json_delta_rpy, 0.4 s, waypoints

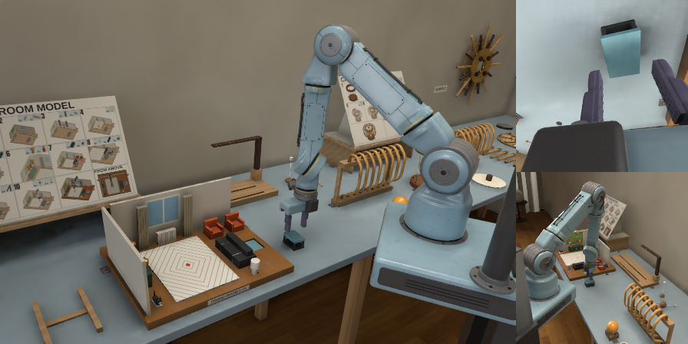R 409 -41 48, -1 0 -100, 59 81 0, 49. Base. Camera 176 1079 702, 30 -87 -40, -93 -35 7

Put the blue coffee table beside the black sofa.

{"arm": {"position": {"x": 2.4, "y": 1.2, "z": -37.2}, "rotation": {"roll": 0.0, "pitch": -0.4, "yaw": 0.0}}, "base": {"forward": 0.0, "left": -0.1, "turn_left": 0.0}}
